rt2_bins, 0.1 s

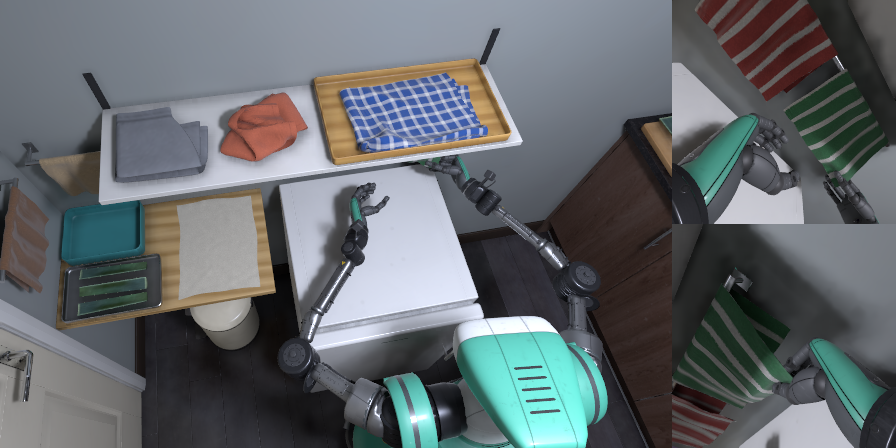R 807 -78 161, 43 90 -3, 90 -43 -7, 0, tips 16 35 126, 22 49 125, 4 51 127, -13 47 122, -28 49 109. L 728 108 142, 48 -88 -4, -87 -48 7, 44, tips 15 -17 125, 21 -77 125, 4 -77 125, -13 -77 122, -27 -80 109. Base. Camera 19 432 1360, 45 -13 -88, -19 -98 4

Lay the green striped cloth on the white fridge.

0 126 128 128 128 128 128 255 128 128 128 128 128 128 128 128 128 128 128 128 128 128 128 128 128 128 128 128 128 136 128 128 128 128 128 128 128 128 128 128 128 128 128 128 128 128 128 128
